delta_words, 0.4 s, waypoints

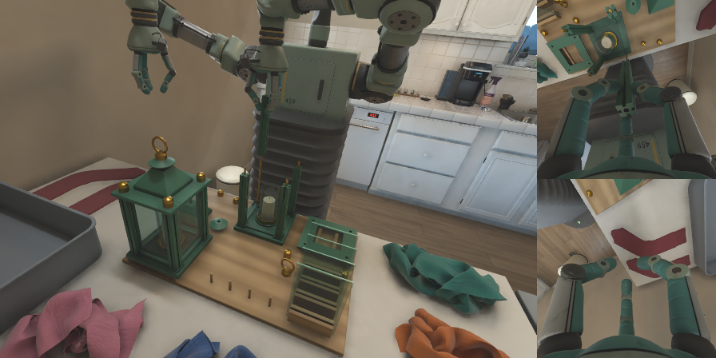R -307 169 753, 0 100 0, -98 0 -22, 34, tips 0 -25 146, 22 13 146, -22 13 146. L 9 180 698, 0 100 0, -99 0 14, 17, tips 0 15 146, 16 -9 146, -14 -9 146. Base. Camera 530, 5 50 87, 100 -9 0

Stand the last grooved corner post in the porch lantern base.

R right 0 open 1i500501500m500500500 L down 68 near 1 close 15t500484492i476512485m524510486 B500500500
